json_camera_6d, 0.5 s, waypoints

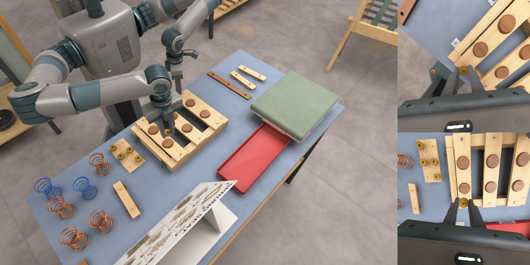R -117 -2 918, 1 58 82, 84 -45 31, 27. L -93 -202 1145, 2 58 82, 12 81 -58, 27. Base. Camera 1771, -2 -58 -82
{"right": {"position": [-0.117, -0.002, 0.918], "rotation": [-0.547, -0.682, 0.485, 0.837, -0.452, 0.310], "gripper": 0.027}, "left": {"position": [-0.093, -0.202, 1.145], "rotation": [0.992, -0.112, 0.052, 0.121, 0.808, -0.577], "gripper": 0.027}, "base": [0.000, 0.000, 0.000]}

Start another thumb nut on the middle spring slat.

{"right": {"position": [-0.001, -0.015, 0.975], "rotation": [-0.948, -0.249, 0.199, 0.318, -0.778, 0.542], "gripper": 0.014}, "left": {"position": [-0.092, -0.203, 1.145], "rotation": [0.992, -0.112, 0.052, 0.121, 0.808, -0.577], "gripper": 0.014}, "base": [0.000, 0.000, 0.000]}
